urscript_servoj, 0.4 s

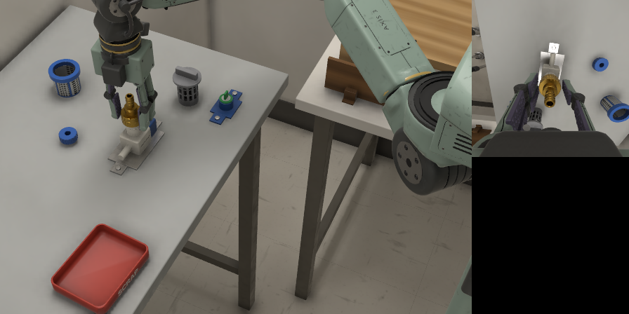R joints 36 113 -83 94 -67 95 137, 719 129 938, 0 0 -100, 97 23 0, 44. Torso joints 575. Camera 107 800 1820, 34 -57 -75, -86 -52 0
servoj([0.6262, 1.9672, -1.4431, 1.6335, -1.1642, 1.6626, 2.3949])
rq_move(161)
set_torso([0.575])

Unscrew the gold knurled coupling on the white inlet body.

servoj([0.6318, 2.0164, -1.4869, 1.6356, -1.1211, 1.6176, 2.7713])
rq_move(245)
